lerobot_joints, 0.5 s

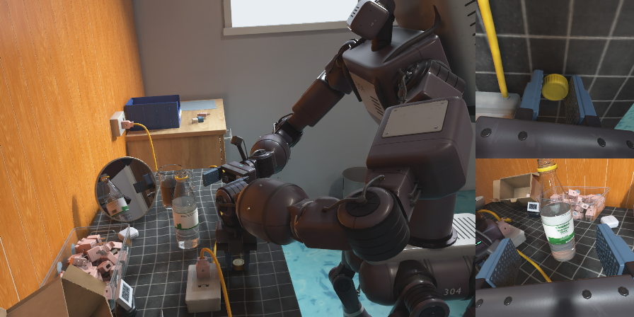R joints 55 35 -54 110 -38 -32 -102, 656 46 135, 77 64 -1, 64 -77 0, 94. L joints 63 62 -53 106 64 -81 138, 621 248 18, 0 0 -100, -99 13 0, 30. Torso joints 128. Camera 644 1092 624, -4 -93 -37, -100 6 -5
{"right_j1.pos": 54.8, "right_j2.pos": 34.8, "right_j3.pos": -53.8, "right_j4.pos": 109.6, "right_j5.pos": -38.4, "right_j6.pos": -31.9, "right_j7.pos": -101.8, "right_grip.pos": 100, "left_j1.pos": 62.6, "left_j2.pos": 62.2, "left_j3.pos": -53.5, "left_j4.pos": 106.1, "left_j5.pos": 63.8, "left_j6.pos": -80.7, "left_j7.pos": 137.8, "left_grip.pos": 32, "t1.pos": 128.3}

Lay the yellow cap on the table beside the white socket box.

{"right_j1.pos": 54.7, "right_j2.pos": 36.2, "right_j3.pos": -54.0, "right_j4.pos": 112.1, "right_j5.pos": -37.3, "right_j6.pos": -33.1, "right_j7.pos": -102.5, "right_grip.pos": 100, "left_j1.pos": 62.2, "left_j2.pos": 61.9, "left_j3.pos": -53.6, "left_j4.pos": 105.4, "left_j5.pos": 63.2, "left_j6.pos": -80.1, "left_j7.pos": 137.4, "left_grip.pos": 0, "t1.pos": 128.0}
